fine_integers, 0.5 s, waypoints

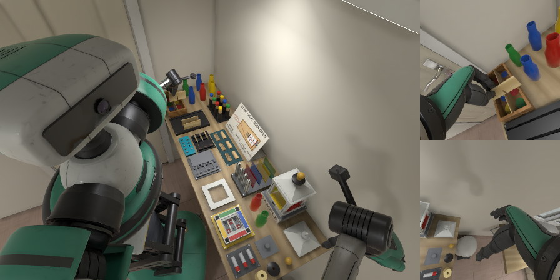R 577 -132 385, 0 0 -100, 100 0 0, 96, tips 15 -12 123, 21 106 124, 4 106 125, -13 107 122, -28 104 102. L 21 686 138, -8 7 -99, 41 -91 -10, 0, tips 15 -41 123, 24 -53 125, 6 -53 125, -10 -41 58, -22 -41 53. Base. Camera 254 -248 894, -1 62 -78, 100 3 1
57662,-13224,38495,-22207,-22213,-6,9600,1495,-1204,12306,2111,10565,12424,395,10633,12532,-1254,10669,12162,-2815,10436,10223,2106,68643,13752,-29816,-6482,992,0,1515,-4119,12316,2393,-5257,12530,649,-5286,12474,-986,-4102,5817,-2159,-4088,5290,0,0,0

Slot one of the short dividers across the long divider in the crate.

57684,-13250,38421,-22208,-22209,3,9600,1492,-1200,12307,2112,10562,12425,393,10631,12533,-1256,10666,12164,-2816,10434,10224,-3526,76481,12922,-29609,-6417,1579,0,2382,-8771,8974,1674,-2730,11033,395,-2894,10903,-986,-4187,5651,-2158,-4186,5113,3,-6,-1
